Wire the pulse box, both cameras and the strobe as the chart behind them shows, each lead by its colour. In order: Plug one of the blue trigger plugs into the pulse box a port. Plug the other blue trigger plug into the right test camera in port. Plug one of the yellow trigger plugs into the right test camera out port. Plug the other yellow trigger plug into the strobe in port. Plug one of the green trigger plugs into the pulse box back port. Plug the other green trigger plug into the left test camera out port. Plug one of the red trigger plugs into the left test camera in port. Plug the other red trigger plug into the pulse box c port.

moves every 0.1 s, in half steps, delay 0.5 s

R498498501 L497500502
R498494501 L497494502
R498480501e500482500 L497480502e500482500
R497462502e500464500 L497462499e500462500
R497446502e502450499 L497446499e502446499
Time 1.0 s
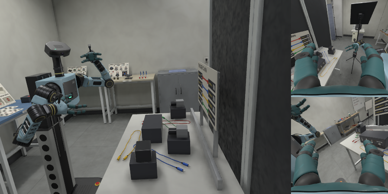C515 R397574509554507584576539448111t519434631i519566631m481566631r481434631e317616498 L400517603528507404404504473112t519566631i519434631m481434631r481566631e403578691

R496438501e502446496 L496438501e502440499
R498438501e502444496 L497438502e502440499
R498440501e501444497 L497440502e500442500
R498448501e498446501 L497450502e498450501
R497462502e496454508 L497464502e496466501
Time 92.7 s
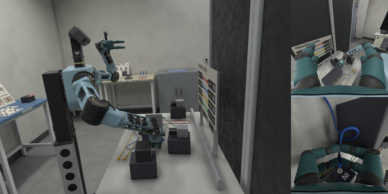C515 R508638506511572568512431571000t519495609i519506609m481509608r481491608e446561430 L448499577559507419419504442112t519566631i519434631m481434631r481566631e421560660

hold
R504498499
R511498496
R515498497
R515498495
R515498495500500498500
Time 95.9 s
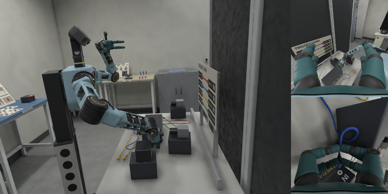C515 R506638506512572568513431571000t519495609i519506609m481509608r481491609e445560430 L448499577558507419419504442112t519566631i519434631m481434631r481566631e421560660

R515498497
R513498496
R509498497
hold
hold
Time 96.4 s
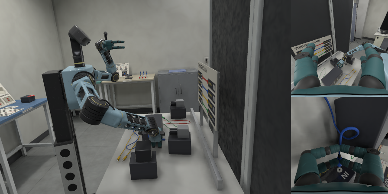C515 R509638506517572567513431571000t519495609i519506609m481509608r481491609e446560430 L448499577559507419419504442112t519566631i519434631m481434631r481566631e421560660

hold
R504500499500502498500
R511500498
R515500497
R517498497
R515498497
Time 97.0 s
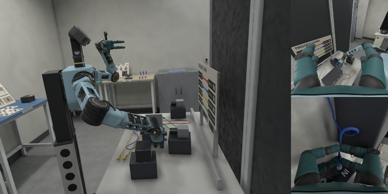C515 R511638506517572567513431571000t519495609i519506609m481509608r481491609e446562431 L448499577559507419419504442112t519566631i519434631m481434631r481566631e421560660

R515498497
hold
hold
R500500498
R492498499
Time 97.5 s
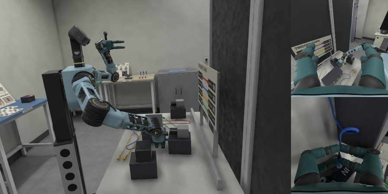C515 R513638506518572567513431571000t519495609i519506609m481509608r481491608e447563431 L448499577559507419419504442112t519566631i519434631m481434631r481566631e421560660

hold
R492498501m500485486
hold
hold
hold
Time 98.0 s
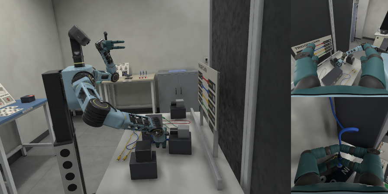C515 R514638506518572567513431571000t519495609i519506609m481509609r481491608e447564432 L448499577559507419419504442112t519566631i519434631m481434631r481566631e421560660

R484498501
R475498502
R467500502
R467500504500498500500
R471498505
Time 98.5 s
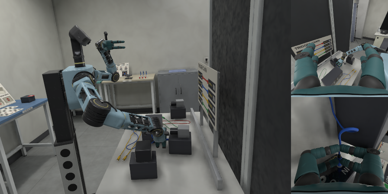C515 R514638506518572567513431571000t519495609i519506609m481509609r481491609e447563431 L449499577559507419419504442112t519566631i519434631m481434631r481566631e422560660

R475500504
R481500503
hold
R494498501
hold
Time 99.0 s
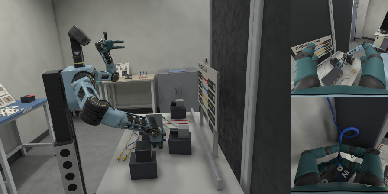C515 R509638506518572567513431571000t519495609i519506609m481509608r481491609e446561430 L448499577558507419419504442112t519566631i519434631m481434631r481566631e422560660

hold
R509498504500506500500
R519498505498510498500
R522498504
R518498499
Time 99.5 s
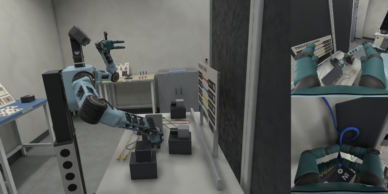C515 R507638506518572567513431571000t519495609i519506609m481509608r481491609e445559429 L448499577558507419419504442112t519566631i519434631m481434631r481566631e421560660

R515498497500502498500
R515498497
hold
hold
hold
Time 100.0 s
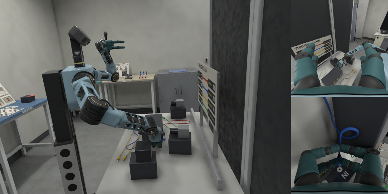C515 R510638507521572566515431571000t519495609i519506609m481509608r481491609e445560430 L448499577559507419419504442112t519566631i519434631m481434631r481566631e421560660

hold
R517498497
R532498493e514512511
R532498493m500488489
Rt500512490m500490492r500510491
R507498497
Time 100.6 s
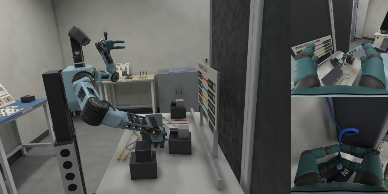C515 R512638506522572566515431571000t519495609i519506609m481509608r481491609e446561430 L448499577559507419419504442112t519566631i519434631m481434631r481566631e421560660

R496500499
hold
hold
hold
R500498500
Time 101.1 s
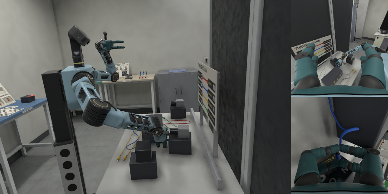C515 R516638506522572566515431571000t519495609i519506609m481505605r481495605e448563432 L448499577559507419419504442112t519566631i519434631m481434631r481566631e421560660

hold
hold
hold
hold
hold
hold
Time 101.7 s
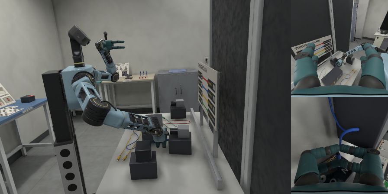C515 R515638506522572566515431571000t519495609i519506609m481505605r481495605e447562431 L448499577558507419419504442112t519566631i519434631m481434631r481566631e421560660

R500498500
R498498500t500507493i500488489m500494495r500506494
R494500501t500497498i500500497m500503501r500497501
R491500503t500490500i500510500m500511503r500490503
Rt500489501i500512501m500512504r500489504
Rt500489501i500512501r500491503
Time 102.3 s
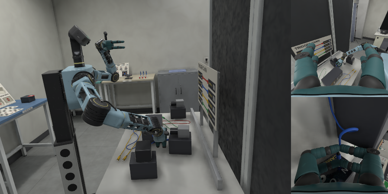C515 R515638506522572566515431571000t519495609i519506609m481505605r481495605e447562431 L448499577559507419419504442112t519566631i519434631m481434631r481566631e421560660

Rt500495501i500505501
Rt500499500
Ri500499500
hold
R498500502504498503500
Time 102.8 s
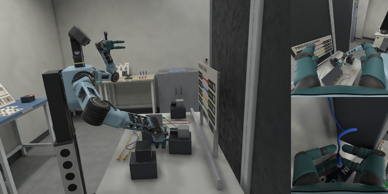C515 R515638506522572566515431571013t519485609i519514609m481514608r481486608e447562431 L449499577558507419419504442112t519566631i519434631m481434631r481566631e421560660

R497502504508494503500
R495504505509492506500
R495504505511492506500
R495504503
hold
hold
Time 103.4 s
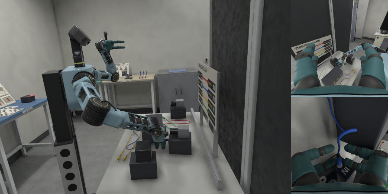C515 R514638506521571567515430570018t519483609i519517609m481517609r481483609e447562431 L448499577559507419419504442112t519566631i519434631m481434631r481566631e421560660

R498498502
hold
Rt500505500i500495500m500495500r500505500
hold
Rt500505500i500495500m500495500r500505500
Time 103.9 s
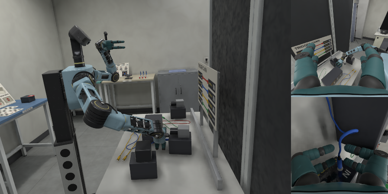C515 R514639507516568571515427566018t519483609i519517609m481517609r481483609e447565432 L448499577559507419419504442112t519566631i519434631m481434631r481566631e421560660

Rt500505500i500495500m500495500r500505500
Rt500505500i500495500m500497500r500500499
Rt500505500i500495500m500500499r500500499
Rt500505500i500495500m500501499
Rt500505500i500495500
Rt500505500i500495500
Rt500506499i500494499
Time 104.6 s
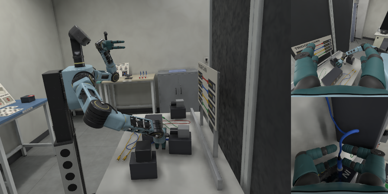C515 R514639507516568571515427566007t519489609i519512609m481512609r481487610e447565432 L448499577559507419419504442112t519566631i519434631m481434631r481566631e421560660

Rt500503497i500495496m500496498r500504498
Rt500507493i500488490m500489493r500511493
Rt500511489i500482483m500484488r500516488
Rt500512489i500482483m500483487r500517487
Rt500511491i500484485m500486489r500514489
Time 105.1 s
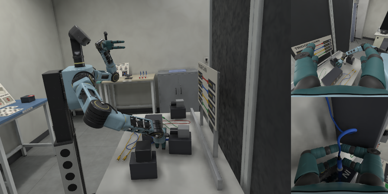C515 R514639507516568571515427566000t519494610i519507611m481513609r481487609e447565432 L448499577558507419419504442112t519566631i519434631m481434631r481566631e421560660

Rt500509494i500487489m500489492r500511492
R510500500t500507496i500489492m500492495r500508495
R523500496t500505497i500492494m500495497r500505497
R527498497t500503498i500495496m500497498r500502498
hold
R508500499m500498499r500502499
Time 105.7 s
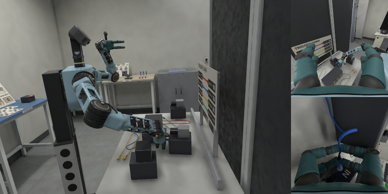C515 R514639507516568571515427566000t519496609i519506609m481510608r481490608e447565432 L448499577558507419419504442112t519566631i519434631m481434631r481566631e421560660

R500502502
hold
R498502502
hold
hold
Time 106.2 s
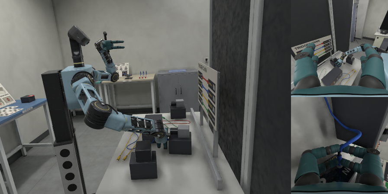C515 R516639506516568571515427566000t519496609i519507610m481509607r481490607e449567434 L448499577558507419419504442112t519566631i519434631m481434631r481566631e421560660

R498498500500500500500
hold
hold
R500500502
hold
R498498500
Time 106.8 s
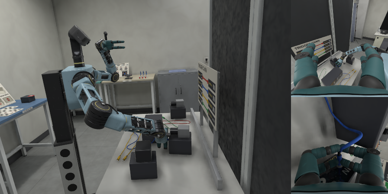C515 R516639506516568571515427566000t519496609i519507610m481509607r481490607e448566433 L448499577558507419419504442112t519566631i519434631m481434631r481566631e421560660

hold
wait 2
Ri500494496
Rt500501498i500496497m500499500r500501500
Rt500495499i500502498m500503501r500498501
Rt500490500i500508499m500506502r500495502
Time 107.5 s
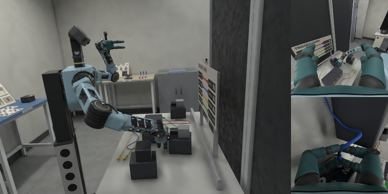C515 R516638506517568571515427566000t519496609i519507610m481509607r481490607e448566433 L448499577559507419419504442112t519566631i519434631m481434631r481566631e421560660

Rt500490500i500509499m500507502r500494501
Rt500492501i500509500r500494502
R498500502t500497500i500504500r500497501
Rr500499500
hold
R498500502
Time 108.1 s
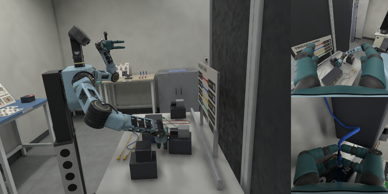C515 R516638506517568571515427566005t519489609i519511609m481512608r481488608e448566433 L448499577559507419419504442112t519566631i519434631m481434631r481566631e421560660

R497502504500498500500
R491502504
R483502505
R477500506
R472500507500498502500
R470500509
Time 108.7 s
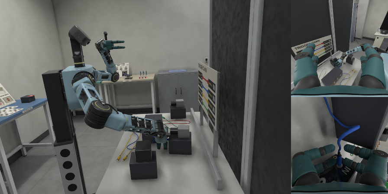C515 R516639506516568571515427566016t519484609i519516609m481516609r481484609e448566433 L448499577559507419419504442112t519566631i519434631m481434631r481566631e421560660

R470500509
R477500506
hold
hold
hold
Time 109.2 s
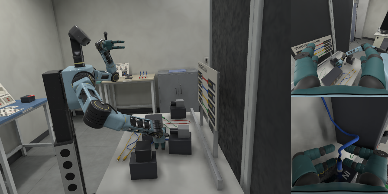C515 R513639508515568572514427567016t519484609i519516609m481516609r481484609e447565432 L448499577558507419419504442112t519566631i519434631m481434631r481566631e421560660

R500496498t500502500i500498500m500498500r500502500
R503496494500500498500t500505500i500495500m500495500r500505500
Rt500505500
Rt500505500i500495500m500495500r500505500
R498498500t500505500i500495500m500495500r500505500
Rt500505500i500495500m500495500r500505500
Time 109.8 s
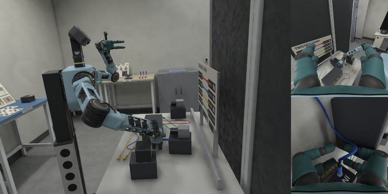C515 R509639509515568572514427567016t519484609i519516609m481516609r481484609e446564431 L448499577558507419419504442112t519566631i519434631m481434631r481566631e421560660

Rt500505500i500495500m500495500r500505500
Rt500505500i500495500m500500499r500499500
Rt500505500i500495500m500500499r500499499
Rt500505499i500494499
Ri500493498
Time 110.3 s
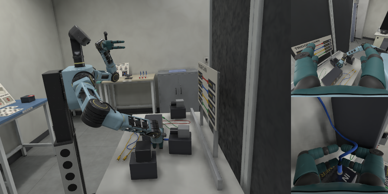C515 R510639508515568572514427567002t519492609i519510609m481509609r481490609e446563431 L448499577559507419419504442112t519566631i519434631m481434631r481566631e421560660

Rt500496498i500504498m500502500r500499500
Rt500492498i500505498m500504500r500498500
Rt500493498i500505498
Ri500503499m500502500
hold
hold
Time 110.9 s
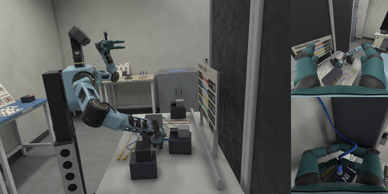C515 R510639508515568572514427567000t519496611i519507612m481509609r481490609e446563431 L448499577559507419419504442112t519566631i519434631m481434631r481566631e421560660

hold
R500500502
R499502504
R499502506
hold
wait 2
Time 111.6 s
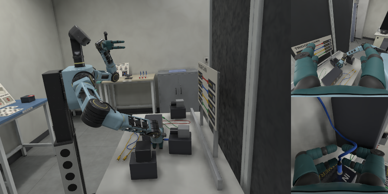C515 R510639508515568572514427567008t519488609i519512609m481512609r481488609e446563431 L448499577559507419419504442112t519566631i519434631m481434631r481566631e421560660

Rt500505500i500495500m500495500r500505500
hold
Rt500505500i500495500m500495500r500505500
Rt500505500i500495500m500500499r500500499
Rt500505500i500495500m500500499
Rt500505500i500494500r500500499
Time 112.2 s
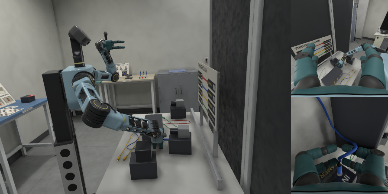C515 R510639509515568572514427567008t519488609i519512609m481512609r481488609e446564432 L448499577559507419419504442112t519566631i519434631m481434631r481566631e421560660

Rt500506499
Rt500503497i500496496m500497498r500503498
Rt500507494i500489491m500490494r500510494
Rt500510490i500483484m500485488r500515488
Rt500512488i500481481m500482485r500518485
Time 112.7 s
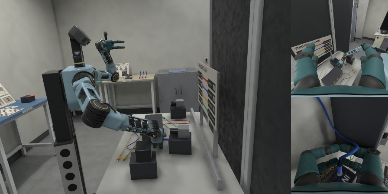C515 R510639509515568572514427567000t519494610i519507610m481510610r481490610e446564432 L448499577559507419419504442112t519566631i519434631m481434631r481566631e421560660

R511500498500502500500t500512489m500483485r500517485
R525500494
R529500495
hold
R511500496
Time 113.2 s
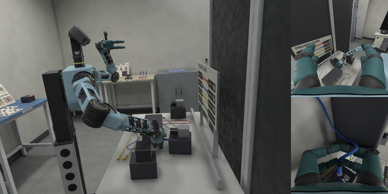C515 R510639509515568572514427567000t519496610i519506611m481508609r481491609e446564432 L448499577559507419419504442112t519566631i519434631m481434631r481566631e421560660

R501500496
R497498495
hold
hold
R498500500
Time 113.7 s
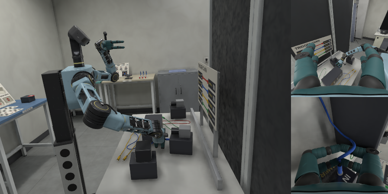C515 R513640509515568572514427567000t519496609i519506610m481508609r481492609e448566433 L448499577559507419419504442112t519566631i519434631m481434631r481566631e421560660

hold
hold
R498498498
hold
R498500500
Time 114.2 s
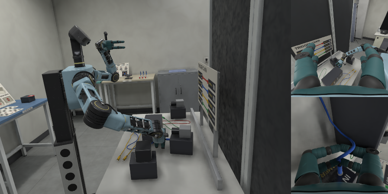C515 R513640509516568571515427567000t519496609i519506610m481508609r481492609e447566433 L448499577559507419419504442112t519566631i519434631m481434631r481566631e421560660

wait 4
Rt500508492i500485485m500487488r500514488
Rt500499497i500496493m500496495r500504495
Rt500490500i500507498m500506500r500494500
Rt500490500i500511499m500508500r500492500
R498498500t500491502i500510501m500508501r500491501
Rt500495501i500506501r500495501
Rm500502500
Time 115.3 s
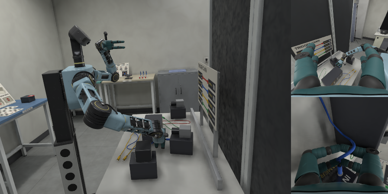C515 R513640509516568571515427567000t519496609i519506610m481508609r481492609e447566433 L448499577559507419419504442112t519566631i519434631m481434631r481566631e421560660

hold
R496498499m500499500
hold
R493494493496502499500
R492490490494504497500
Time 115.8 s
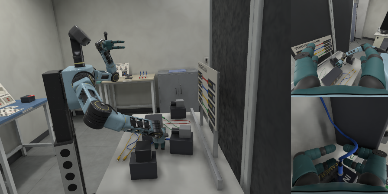C515 R513640508516568572515427567014t519485609i519515609m481516609r481484609e447566433 L448499577558507419419504442112t519566631i519434631m481434631r481566631e421560660

R492488490494504497500
hold
hold
R498498500
hold
hold
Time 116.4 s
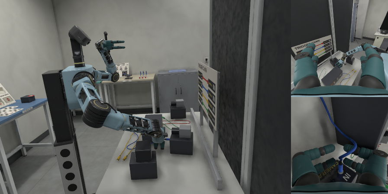C515 R512639507517569570515428568016t519484609i519516609m481516609r481483609e447564432 L448499577558507419419504442112t519566631i519434631m481434631r481566631e421560660

R498498502
R499498504 B500500498
R501498508 B500500496
R502498513500498500500 B500500494
R502498514500496500500 B500500493
R503498519 B500500491
R502498523500496500500 B500500490
R504498525500494498500 B500499488
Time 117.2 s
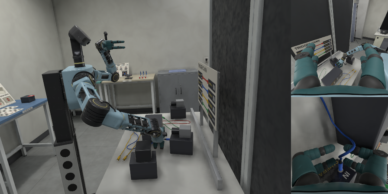C515 R512638507518570569515429568016t519484609i519516609m481516609r481483609e446563431 L448499577558507419419504442112t519566631i519434631m481434631r481566631e422560660

R506500529500494500500 B500499486
R508500531500492500500 B500500485
R508500535500492500500 B500500484
R508498539500492500500 B500500482
R508498541500492500500 B500499481
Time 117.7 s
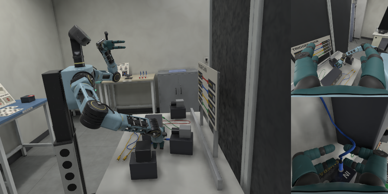C515 R512638507518570569516429568016t519484609i519516609m481516609r481483609e444565431 L449499575556507418417504444112t519566631i519434631m481434631r481566631e425560659

R508498543500492500500 B501499480
R509498545500490498500 B501500479
R511498547500490498500 B500500477
R512498551500490498500 B500499477
R511498552500490500500 B500499477
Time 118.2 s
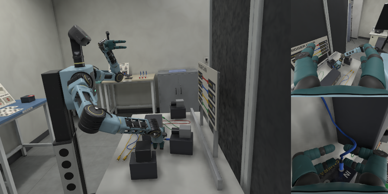C515 R511638506518570569516428568016t519484609i519516609m481516609r481483609e441570431 L451499571551507414414504449112t519566631i519434631m481434631r481566631e432560656

R509500552500488500500 B500500476
R510498554500488500500 B500500475
R511498554500488500500 B500499475
R512498554500488500500 B500499475
R513498553500488500500 B500500475
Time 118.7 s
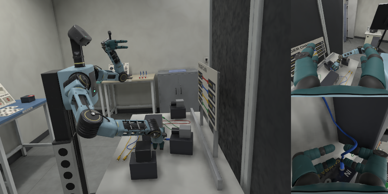C515 R512638505519570569516428568016t519484609i519516609m481516609r481483609e438575431 L454499565544507411410504456112t519566631i519434631m481434631r481566631e441560652

R512498553498488498500 B500500475
R512498555498490498500e537508532 B500499475
R511498555500490498500 B501499475
R511498553500490500500 B501500476
R512500551500488500500 B500500477
